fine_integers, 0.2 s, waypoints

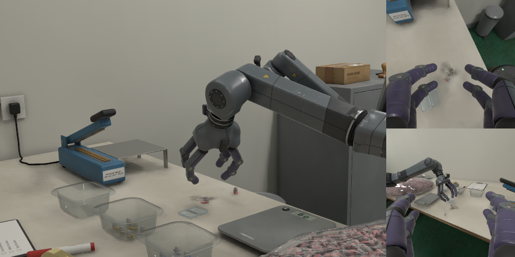R 579 -62 237, 28 95 -13, 96 -29 -2, 151, tips 22 -87 176, 22 87 176, -22 87 176, -22 -87 176. L 662 247 88, 25 -50 -83, -89 -45 0, 60, tips 22 40 176, 22 -39 176, -22 -39 176, -22 39 176. Camera 495 1529 469, 15 -97 -20, -99 -15 -3
57920,-6220,23742,-15335,-11160,-13291,15130,2211,-8740,17601,2211,8719,17607,-2211,8719,17607,-2211,-8719,17607,66196,24674,8805,23369,-14392,7069,5995,2211,3968,17605,2211,-3947,17575,-2211,-3947,17575,-2211,3939,17576

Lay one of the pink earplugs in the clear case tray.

57888,-6213,23780,-15317,-11165,-13291,15130,2211,-8739,17601,2211,8718,17607,-2211,8718,17607,-2211,-8718,17607,67066,23777,8391,23386,-14682,6763,6018,2211,3937,17629,2211,-3927,17579,-2211,-3926,17579,-2211,3932,17615
